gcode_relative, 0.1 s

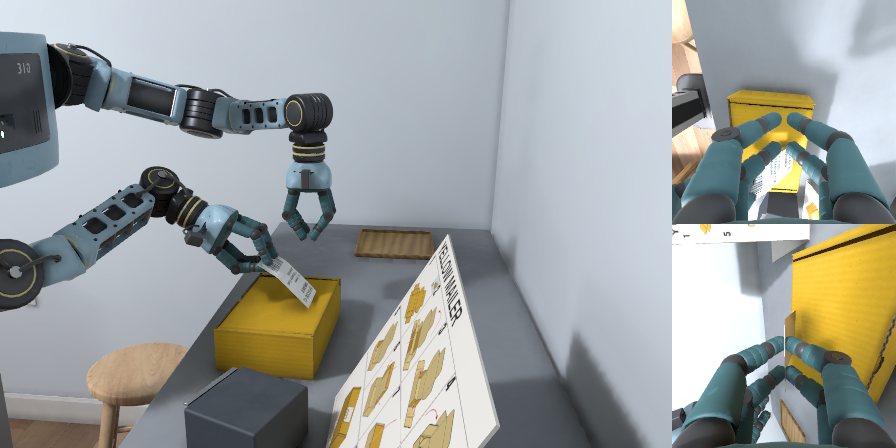R 491 95 153, 87 -3 -50, -50 1 -87, 0, tips 19 -4 131, 19 7 131, -19 7 130, -19 -4 131. L 548 206 173, 0 0 -100, 100 2 0, 4, tips 18 10 131, 19 -10 131, -19 -10 131, -19 10 131. Base. Camera 723 -844 501, -11 95 -28, 99 12 0

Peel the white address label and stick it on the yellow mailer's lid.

T1 G91 G1 X-2.2 Y-0.2 Z-6.2 A0.1 B0.7 C-0.3 S0.0
T2 G91 G1 X0.4 Y-1.4 Z-0.5 A0.0 B0.0 C0.0 S4.8
